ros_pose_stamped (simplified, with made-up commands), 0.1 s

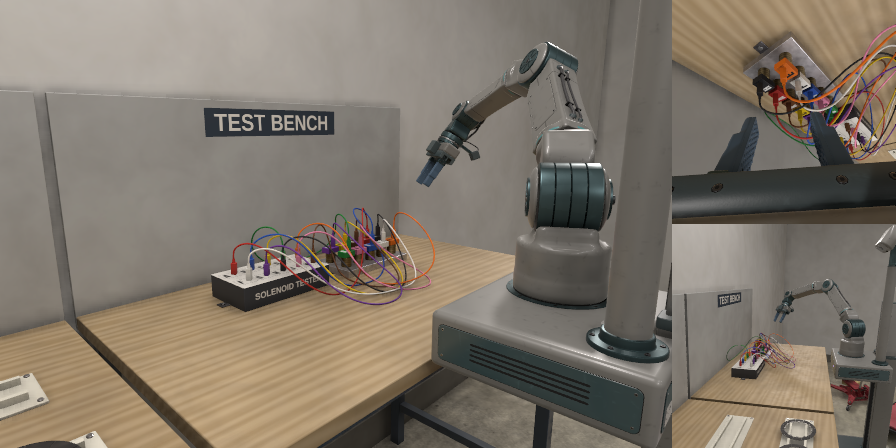R 573 -344 234, 33 45 -83, -81 58 -1, 50. Base. Camera -201 786 377, 70 -69 -20, -70 -71 -1
pose: {position: {x: 0.5729, y: -0.3439, z: 0.2335}, orientation: {x: -0.439, y: 0.849, z: 0.130, w: 0.263}}
gripper: {position: 0.0498}
base: {forward: 0.0000, left: 0.0000, turn_left: 0.000}

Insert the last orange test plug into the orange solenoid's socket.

finished: true
